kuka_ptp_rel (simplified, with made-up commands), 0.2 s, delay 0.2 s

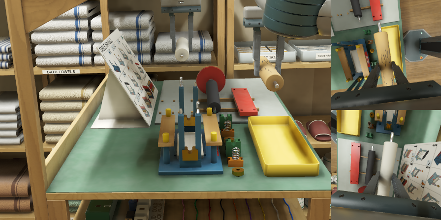R joints 98 36 -86 63 92 -101 -66, 746 -345 228, 0 1 -100, 100 6 0, 43. L joints 97 16 -79 109 99 -99 8, 500 -12 222, 1 0 -100, -100 -5 -1, 43. Torso joints 652. Base. Camera 639 1187 504, 11 -95 -31, -99 -10 -4

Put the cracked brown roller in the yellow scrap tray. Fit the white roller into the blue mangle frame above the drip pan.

R: PTP_REL {A1 -0.16, A2 0.06, A3 -0.03, A4 0.18, A5 -0.05, A6 0.17, A7 0.10}
R: GRIP(33.2)
L: PTP_REL {A1 -3.60, A2 0.17, A3 -2.66, A4 1.78, A5 -4.54, A6 1.85, A7 0.99}
L: GRIP(33.1)
SET_torso({t1 2.2})
